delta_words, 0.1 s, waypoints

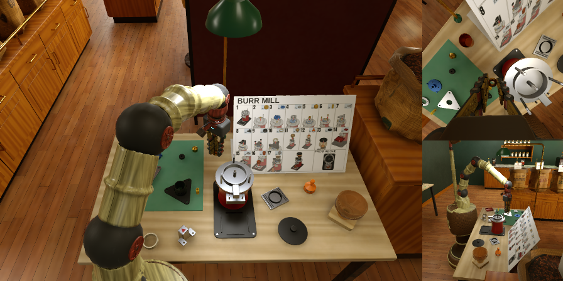R 11 869 725, 0 100 0, 76 0 -65, 20. Base. Camera 1084, -1 75 67, 100 1 0

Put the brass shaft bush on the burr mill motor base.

R right 40 up 20 near 60 cw 1 close 10 B500499500
